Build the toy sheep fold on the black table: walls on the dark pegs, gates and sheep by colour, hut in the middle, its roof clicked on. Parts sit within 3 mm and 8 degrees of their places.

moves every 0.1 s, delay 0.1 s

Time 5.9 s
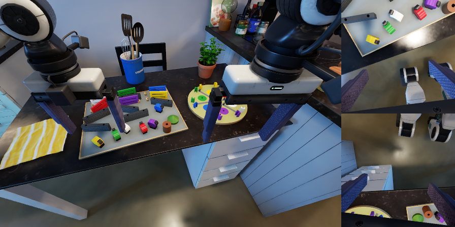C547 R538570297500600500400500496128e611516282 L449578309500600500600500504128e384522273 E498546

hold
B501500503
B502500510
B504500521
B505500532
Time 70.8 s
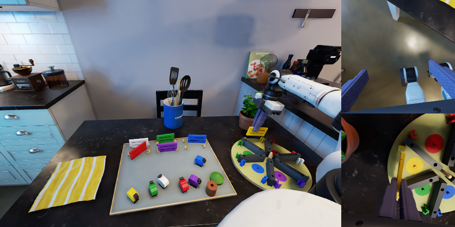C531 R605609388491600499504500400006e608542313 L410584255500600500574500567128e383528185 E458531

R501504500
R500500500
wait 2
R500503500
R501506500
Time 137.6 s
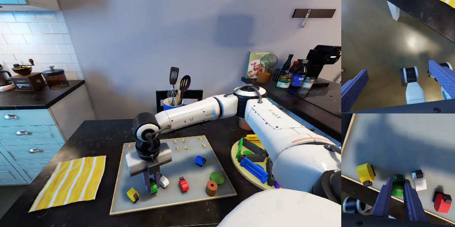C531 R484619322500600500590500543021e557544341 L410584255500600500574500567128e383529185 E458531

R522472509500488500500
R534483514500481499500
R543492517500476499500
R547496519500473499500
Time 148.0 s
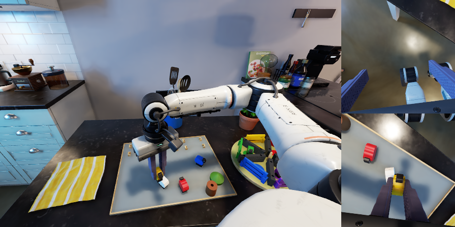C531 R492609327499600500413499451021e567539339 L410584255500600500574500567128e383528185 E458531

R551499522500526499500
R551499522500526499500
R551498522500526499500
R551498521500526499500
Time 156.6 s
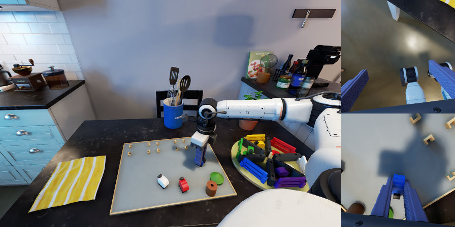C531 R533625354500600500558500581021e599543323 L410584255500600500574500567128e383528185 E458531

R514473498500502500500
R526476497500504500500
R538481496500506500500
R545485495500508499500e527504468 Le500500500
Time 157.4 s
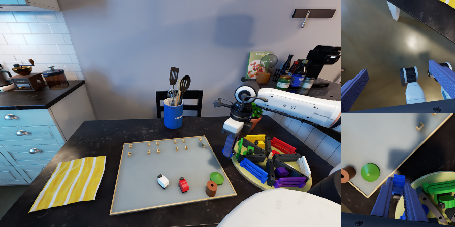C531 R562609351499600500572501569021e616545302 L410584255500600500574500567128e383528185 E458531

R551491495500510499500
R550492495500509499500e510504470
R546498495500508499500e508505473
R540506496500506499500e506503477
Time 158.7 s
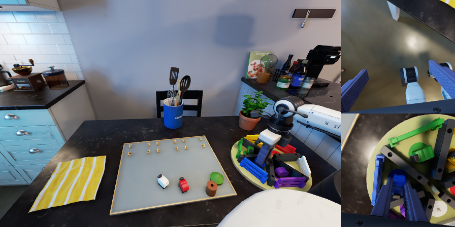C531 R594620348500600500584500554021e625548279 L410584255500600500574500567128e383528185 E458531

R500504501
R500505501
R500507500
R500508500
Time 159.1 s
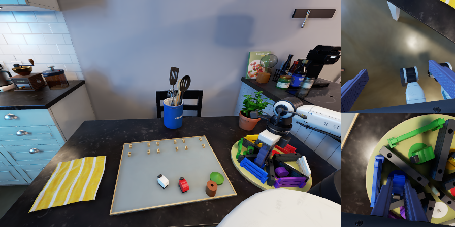C531 R594621348500600500584500554021e625548279 L410584255500600500574500567128e383528185 E458531

R500508500
R500505500
hold
hold
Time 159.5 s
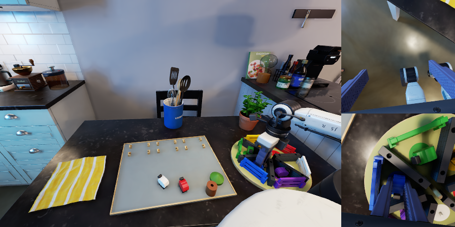C531 R594623348500600500584500553021e625548280 L410584255500600500574500567128e383528185 E458531

R500502500500500500510
R500500500
hold
hold
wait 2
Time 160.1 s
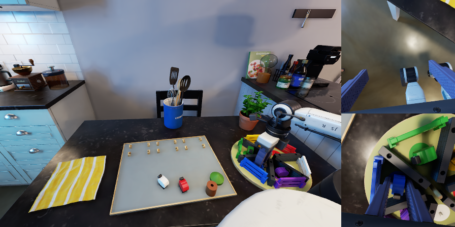C531 R594623348500600500584500554031e624548280 L410584255500600500574500567128e383528185 E458531

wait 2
R500487500
R499473499e500500499
R492469497e500500500
R483472495500501500507e499500504
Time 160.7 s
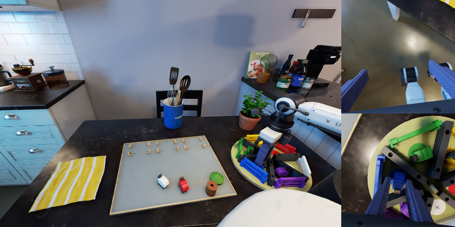C531 R594616348500600500585500553031e625547279 L410584255500600500574500567128e383528185 E458531

R471479492
R459488490499501500500
R452495488499502500500
R450499487500503500500e494500522
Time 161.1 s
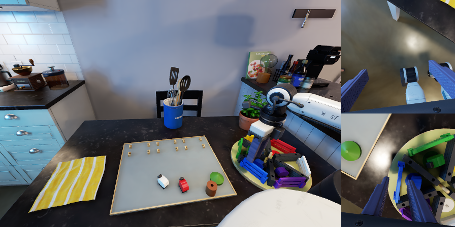C531 R579608344500600500585500552038e624547283 L410584255500600500574500567128e383528185 E458531

R449500486500503501500e492502525
R449500486500504501500
R449501486499504501500
R449501487499504501500
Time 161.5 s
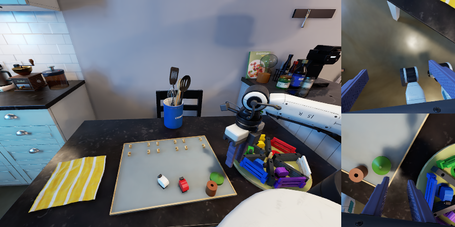C531 R557608338500600500588499547038e620546294 L410584255500600500574500567128e383528185 E458531

R449500487500504500500
R449500486500504500500
R449501486500504501500
R450501487500503501500
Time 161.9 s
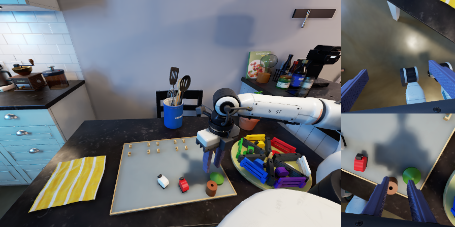C531 R534608332501600500591499542038e609543313 L410584255500600500574500567128e383528185 E458531

R453505488500502501500
R459510489
R471515492500501501500e473498519 Le500500500
R483517496
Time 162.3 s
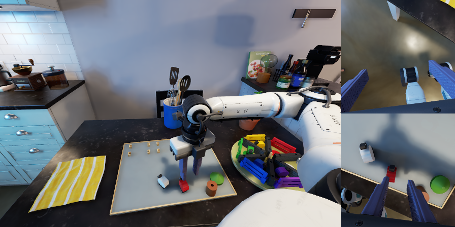C531 R515611326501600500592499540038e592542328 L410584255500600500574500567128e383528185 E458531

R493511499
hold
hold
hold
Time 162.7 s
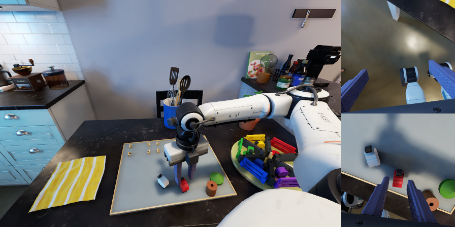C531 R512615326500600500592500539038e587542331 L410584255500600500574500567128e383528185 E458531

R500511500
R500523500
R500525500
R499519500
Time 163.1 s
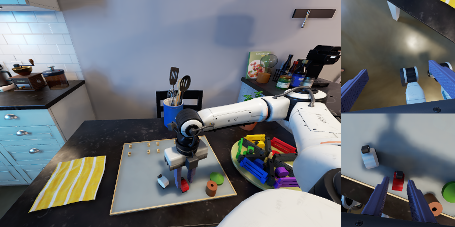C531 R512622326500600500592500539038e587543331 L410584255500600500574500567128e383528185 E458531

R500510500
hold
R500500500
R500500501500500500462
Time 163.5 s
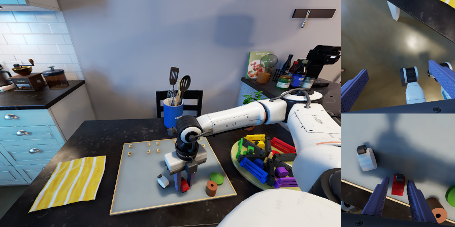C531 R512626326500600500592500539038e586544332 L410584255500600500574500567128e383528185 E458531

hold
R500500500
hold
hold
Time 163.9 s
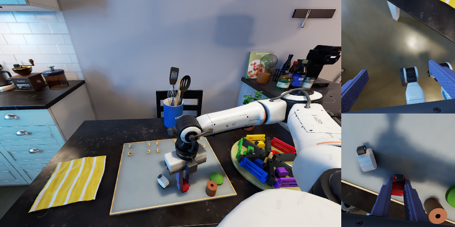C531 R512626326500600500592500539021e586544332 L410584255500600500574500567128e383528185 E458531

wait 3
R500486500
R501471500
R506465502
R513467505
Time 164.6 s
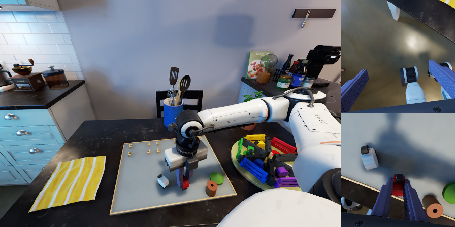C531 R512621326500600500592500539021e587543331 L410584254500600500574500567128e383528185 E458531

R526475509
R538485513
R545493517499499500500
R549497518500498500500
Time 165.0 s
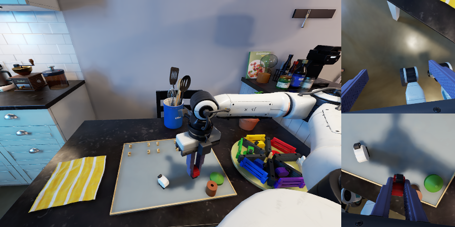C531 R523608330500600500592500539021e598541323 L410584255500600500574500567128e383528185 E458531

R551499518500498499500e533506461
R551499518500498499500e526508463
R550499519500497499500e521509466
R550499519501497499500
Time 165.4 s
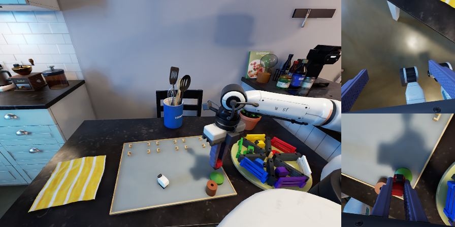C531 R545607338499600499591501542021e614544306 L410584255500600500574500567128e383528185 E458531

R550499518501497499500
R550499518500497499500
R550499519500497499500
R550499518500497499500e507503482
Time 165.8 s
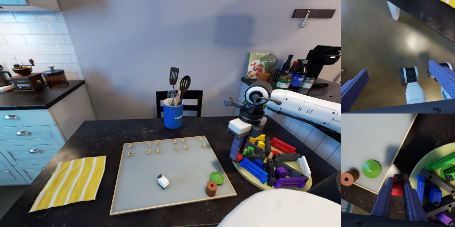C531 R567607346499600500589501546021e620546293 L410584255500600500574500567128e383528185 E458531

R550499518e504504488
R550499519501498499500e503502491
R550498519501497499500e502499494
R550498519500497500500e500499500
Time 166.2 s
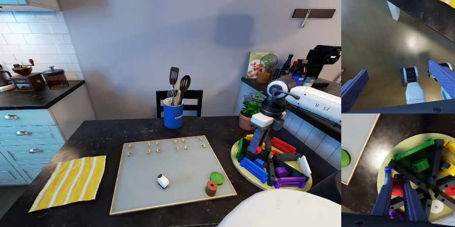C531 R589606354500600500587501549021e622547287 L410584255500600500574500567128e383528185 E458531

R550499519500498500500e499499503
R550500519501498499500e498498507
R548503518e497498510
R544508517500499499500e495498514
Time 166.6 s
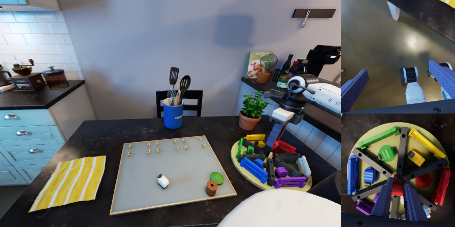C531 R609606361499600499586502552021e622546289 L410584255500600500574500567128e383528185 E458531

R533517513500499499500
R522525509
R510528505
R502525502
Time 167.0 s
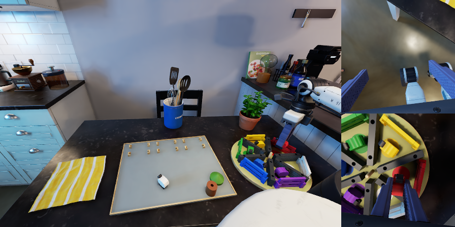C531 R627613368499600499585501553021e620546294 L410584255500600500574500567128e383528185 E458531

R499514501
R499504500
hold
hold
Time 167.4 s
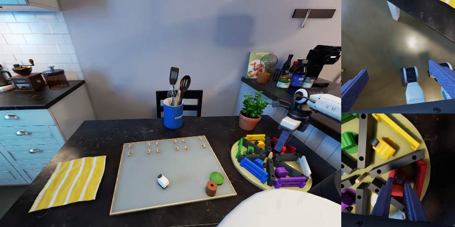C531 R627620368500600500585500553021e620546294 L410584255500600500574500567128e383528185 E458531

R500502501
R500504501
R500505500
R500506500
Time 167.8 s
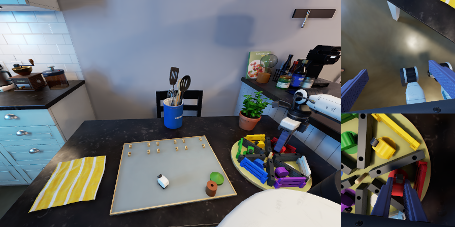C531 R627620369500600500585500553021e620546294 L410584255500600500574500567128e383528185 E458531

R500508500
R500509500
Re500503499
hold
